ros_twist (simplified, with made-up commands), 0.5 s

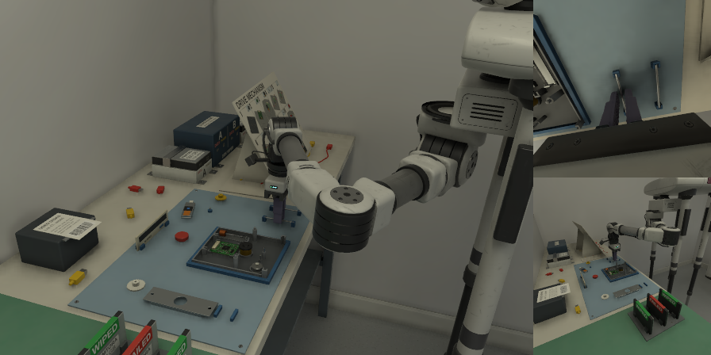R 590 65 21, 1 0 -100, 14 -99 0, 12. Base. Camera 192 977 584, 39 -82 -42, -90 -44 3

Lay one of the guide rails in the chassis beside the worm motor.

twist: {linear: {x: -0.001, y: 0.000, z: -0.004}, angular: {x: -0.01, y: 0.02, z: 0.00}}
gripper: {position: 0.000}
cmd_vel: {linear: {x: 0.000, y: 0.000}, angular: {z: 0.000}}
